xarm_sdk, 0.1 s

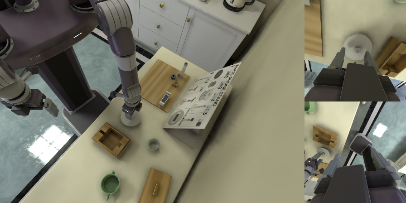R 300 -215 1094, 1 0 -100, -71 -70 -1, 94. L 450 85 869, 1 0 -100, 30 -95 0, 61. Base. Camera 715 -154 1694, -25 38 -89, 72 69 9
right.set_servo_cartesian([299.8, -214.5, 1093.6, -179.6, -0.1, -45.3])
right.set_gripper_position(850)
left.set_servo_cartesian([450.5, 85.4, 869.2, 179.9, -0.5, 17.4])
left.set_gripper_position(547)
base.move(0.0, 0.0, 0.0)

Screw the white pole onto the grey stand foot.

right.set_servo_cartesian([299.6, -214.2, 1093.8, -179.7, -0.2, -45.3])
left.set_servo_cartesian([451.9, 125.5, 903.4, 180.0, -0.4, 26.4])
base.move(0.0, -0.1, 0.0)
